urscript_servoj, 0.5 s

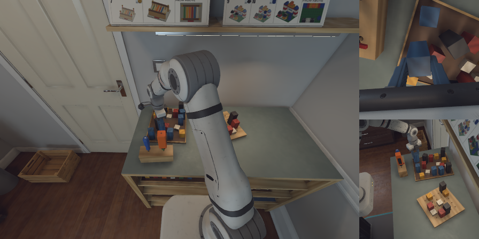R joints -29 35 97 0 48 -84, 553 270 160, 1 0 -100, 92 39 1, 36. Torso joints 583. Base. Camera 4 151 755, 69 1 -72, 1 -100 0
servoj([-0.5026, 0.6052, 1.6909, -0.0080, 0.8408, -1.4659])
rq_move(171)
set_torso([0.583])
set_base([0.000, 0.000, 0.0000])

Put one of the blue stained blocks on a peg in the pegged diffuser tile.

servoj([-0.3680, 0.4565, 1.7713, -0.0043, 0.9128, -1.2790])
rq_move(190)
